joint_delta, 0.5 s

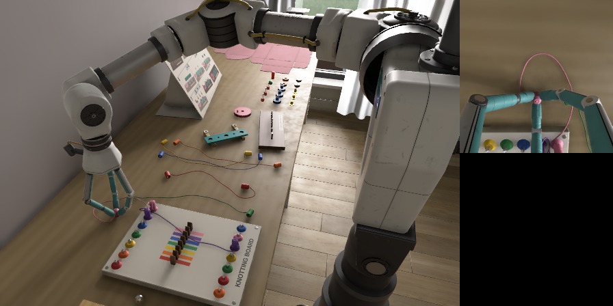R joints 94 13 -111 68 -81 71 -11, 594 33 21, 1 0 -100, -43 -90 0, 8, tips 0 -10 198, 9 6 199, -9 5 199. Torso joints 338. Base. Camera 114 502 645, 28 -76 -59, -93 -36 1

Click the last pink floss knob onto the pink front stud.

R533523510553507520525501t500515494i480488491m520488490
